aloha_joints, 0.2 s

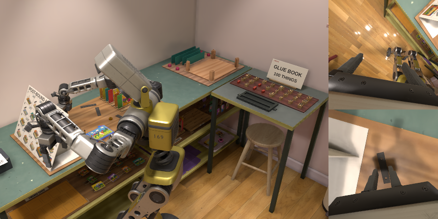R joints 87 24 -99 48 -91 69 -152, 641 -226 52, 21 -1 -98, -3 -100 0, 29. L joints 23 117 6 116 127 -104 26, 271 378 329, 0 0 -100, 0 -100 0, 110. Torso joints 369. Base. Camera -422 1243 1185, 23 -81 -54, -96 -27 -1
[0.395, 2.047, 0.102, 2.018, 2.215, -1.810, 0.456, 1.00, 1.513, 0.411, -1.730, 0.836, -1.586, 1.212, -2.658, 0.27, 0.369, 0.000, 0.000, 0.000]

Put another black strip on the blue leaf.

[0.394, 2.048, 0.103, 2.018, 2.215, -1.810, 0.456, 1.00, 1.507, 0.409, -1.731, 0.831, -1.587, 1.207, -2.659, 0.27, 0.369, 0.000, 0.000, 0.000]
